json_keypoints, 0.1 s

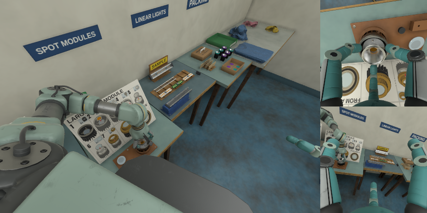R 386 -219 485, 43 90 -8, 87 -44 -22, 142, tips 0 -82 147, 71 41 147, -71 41 147. L 340 258 95, 0 1 -100, -100 -6 0, 56, tips 0 36 147, 31 -18 147, -31 -18 147. Base. Head 25 50. Camera 94 33 757, 58 27 -77, 42 -91 0
{"right": {"points": [334.3, -326.9, 494.7, 315.2, -183.6, 503.1, 456.6, -254.3, 467.5], "thumb": [0.0, -81.8, 146.7], "index": [70.7, 40.8, 146.7], "middle": [-70.7, 40.8, 146.7]}, "left": {"points": [340.1, 257.5, 215.4, 301.6, 255.9, 95.5, 377.9, 260.3, 95.3], "thumb": [0.0, 36.2, 146.8], "index": [31.3, -18.1, 146.7], "middle": [-31.4, -18.2, 146.8]}, "base": [0.0, 0.0, 0.000], "head": [0.438, 0.872]}

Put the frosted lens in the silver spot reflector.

{"right": {"points": [334.2, -326.9, 494.8, 315.2, -183.6, 503.3, 456.5, -254.4, 467.3]}, "left": {"points": [336.6, 258.7, 226.3, 297.9, 257.1, 106.4, 374.6, 261.6, 106.2], "thumb": [0.0, 36.3, 146.8], "index": [30.7, -18.3, 146.7], "middle": [-31.6, -18.4, 146.8]}, "base": [-0.1, 0.0, 0.000]}
